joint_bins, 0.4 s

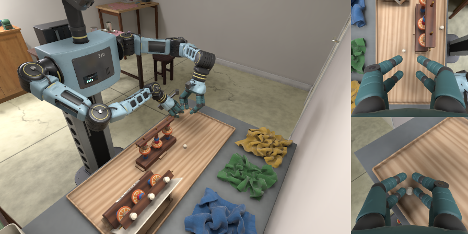R joints 58 -13 -89 79 27 -62 139, 405 269 37, 43 50 -75, 76 -65 0, 9, tips 19 -13 131, 19 12 130, -19 16 131, -19 -16 131. L joints 85 43 -75 83 103 -87 40, 540 150 192, -1 -40 -92, -100 1 1, 28, tips 19 22 131, 19 -22 130, -19 -21 131, -19 22 130. Torso joints 663. Base. Camera 910 -486 736, -45 64 -63, 81 59 2

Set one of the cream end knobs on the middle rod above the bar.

140 150 140 176 138 99 131 27 128 128 128 128 128 128 128 127 127 128 128 128 88 111 130 100 143 177 92 65 128 126 129 128 129 129 128 128 128 128 127 129 129 128 128 128
